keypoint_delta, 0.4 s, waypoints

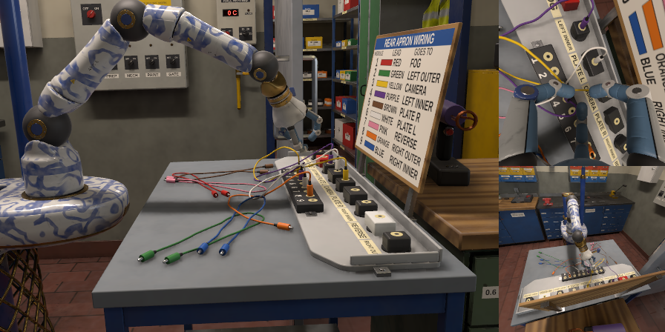R 145 227 1226, 45 82 35, 68 -6 -73, 24, tips 0 -20 133, 17 10 132, -17 10 133. Base. Camera 1203, -1 22 97, 100 3 0

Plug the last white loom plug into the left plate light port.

R534495513503500498497501504t500502499i497498498m503498499 B500500500
